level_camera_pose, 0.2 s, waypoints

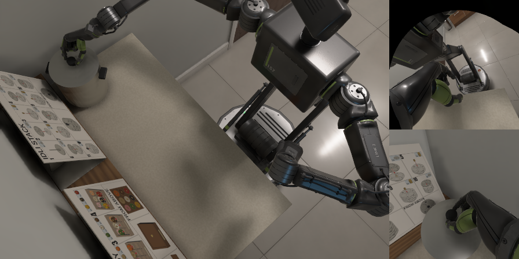R -429 1133 734, -28 78 -56, -93 -9 35, 19, tips 19 25 124, 14 71 125, 6 45 62, -10 43 56, -22 42 50. L 325 1101 328, -2 100 -1, -55 -2 -83, 29, tips 15 -16 124, 15 -77 126, 6 -43 74, -10 -40 66, -22 -39 59. Base. Camera 1349, 2 93 37, 100 -2 0
R393783433472578444407491535019t500500500i500500500m500500500r500500500l500500500 L581775332498600499445498417029t500500500i500500500m500500500r500500500l500500500 B500500500

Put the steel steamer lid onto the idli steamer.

R393783434472578444407491535037t498480499i500518499m500499505r500500503l501500500 Ll500499500
